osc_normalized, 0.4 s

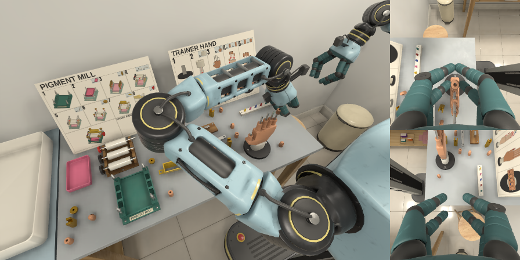R 403 -243 237, 1 50 -87, 100 -2 0, 26, tips 18 -21 131, 19 21 131, -19 21 131, -19 -21 131. L 352 -39 224, -1 -51 -86, -100 3 -1, 0, tips 19 6 130, 19 -7 130, -19 -14 131, -19 15 131. Base. Camera 60 401 676, 57 -23 -79, -41 -91 -3

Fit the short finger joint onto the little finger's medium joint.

[0.000, 0.000, 0.000, 0.000, 0.000, 0.000, 0.53, 0.000, 0.000, 0.000, 0.000, 0.000, 0.000, 0.000, 0.000, 0.000, 0.000, 0.000, 0.000, 0.006, 0.004, -0.037, 0.000, 0.000, 0.000, 0.99, 0.000, 0.000, 0.000, 0.000, 0.000, 0.000, 0.000, 0.000, 0.000, 0.000, 0.000, 0.000, 0.000, 0.000, 0.000]
